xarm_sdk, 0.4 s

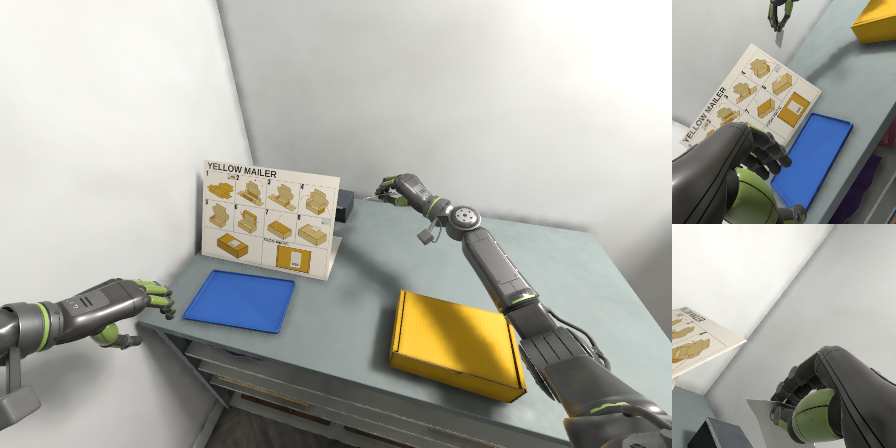R 662 -276 220, 72 41 -56, 48 29 83, 0, tips 15 42 124, 21 55 125, 4 52 125, -12 50 121, -27 50 109. L 398 242 201, 22 -4 -97, -63 76 -17, 42, tips 15 -19 125, 21 -75 125, 4 -76 125, -12 -76 122, -28 -78 109. Base. Head -13 40. Camera 105 -18 626, 74 -17 -65, -22 -97 0
right.set_servo_cartesian([662.4, -276.1, 219.5, 124.1, 0.2, 120.2])
right.set_gripper_position(0)
right.move_thumb(15.4, 42.3, 123.9)
right.move_index(21.3, 54.5, 124.8)
right.move_middle(4.4, 51.9, 125.0)
right.move_ring(-11.9, 49.6, 120.8)
right.move_little(-27.3, 50.4, 109.5)
left.set_servo_cartesian([398.0, 241.6, 200.7, -169.8, 8.0, -138.9])
left.set_gripper_position(368)
left.move_thumb(14.9, -18.7, 124.6)
left.move_index(21.3, -75.0, 125.4)
left.move_middle(3.9, -75.6, 125.2)
left.move_ring(-12.2, -75.6, 121.6)
left.move_little(-27.8, -78.1, 108.8)
base.move(0.0, 0.0, 0.0)
head.move(-12.9, 40.4)

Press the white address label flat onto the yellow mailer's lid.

right.set_servo_cartesian([689.0, -214.6, 220.3, 124.0, 0.3, 124.9])
right.move_thumb(15.4, 50.6, 120.9)
right.move_index(20.7, 48.3, 122.5)
right.move_middle(4.7, 46.2, 122.0)
right.move_ring(-11.9, 49.7, 120.8)
right.move_little(-27.4, 50.4, 109.5)
left.set_servo_cartesian([398.2, 240.9, 201.0, -169.9, 8.1, -138.9])
left.set_gripper_position(369)
left.move_thumb(14.8, -18.5, 124.6)
left.move_index(21.3, -74.7, 125.3)
left.move_middle(4.4, -75.5, 125.2)
left.move_ring(-12.2, -75.4, 121.5)
left.move_little(-27.9, -78.1, 108.8)
base.move(-7.1, -8.4, -4.3)
head.move(-12.9, 40.6)
